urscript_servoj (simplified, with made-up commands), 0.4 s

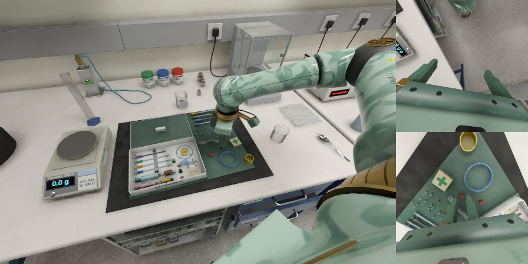R joints 106 65 -116 116 108 -84 33, 424 -321 51, 0 0 -100, -68 73 0, 19. L joints 147 86 -120 128 -122 128 -148, 342 382 237, 0 -1 -100, -57 82 0, 110. Torso joints 298. Base. Camera 149 -43 508, 57 -37 -73, -54 -84 0
right: servoj([1.8481, 1.1344, -2.0322, 2.0203, 1.8852, -1.4662, 0.5701])
right: rq_move(210)
left: servoj([2.5722, 1.5036, -2.0949, 2.2344, -2.1253, 2.2411, -2.5907])
left: rq_move(0)
set_torso([0.298])
set_base([0.000, 0.000, 0.0000])

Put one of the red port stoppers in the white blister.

right: servoj([1.8481, 1.1331, -2.0382, 2.0212, 1.8808, -1.4604, 0.6807])
set_base([0.000, 0.000, 0.0004])
